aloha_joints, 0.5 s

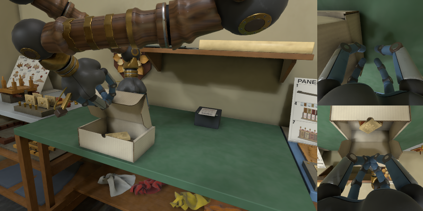R joints 27 68 -117 125 8 -99 62, 610 2 195, 78 -2 -62, 46 70 55, 0, tips 0 -9 175, 9 0 174, 1 11 176, -9 1 175. L joints 5 80 -121 45 119 -65 -103, 788 9 68, -18 -13 -98, 70 68 -22, 44, tips 0 32 179, 31 0 179, 0 -32 179, -32 0 179. Torso joints 413. Base. Camera 94 -394 360, 89 36 -27, 39 -92 4
[0.090, 1.400, -2.104, 0.785, 2.072, -1.141, -1.800, 0.22, 0.000, 0.032, 0.179, 0.031, 0.000, 0.179, 0.000, -0.032, 0.179, -0.032, 0.000, 0.179, 0.464, 1.194, -2.038, 2.186, 0.132, -1.729, 1.074, 0.00, 0.000, -0.009, 0.175, 0.009, 0.000, 0.174, 0.001, 0.011, 0.176, -0.009, 0.001, 0.175, 0.413, 0.000, 0.000, 0.000]

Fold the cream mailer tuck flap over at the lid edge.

[0.093, 1.401, -2.105, 0.791, 2.072, -1.137, -1.796, 0.22, 0.000, 0.032, 0.179, 0.034, -0.001, 0.180, 0.000, -0.031, 0.179, -0.032, 0.000, 0.179, 0.463, 1.182, -2.062, 2.162, 0.090, -1.717, 1.088, 0.00, 0.000, -0.001, 0.169, -0.006, 0.001, 0.164, 0.000, -0.007, 0.164, 0.008, -0.001, 0.164, 0.413, 0.000, 0.000, 0.000]
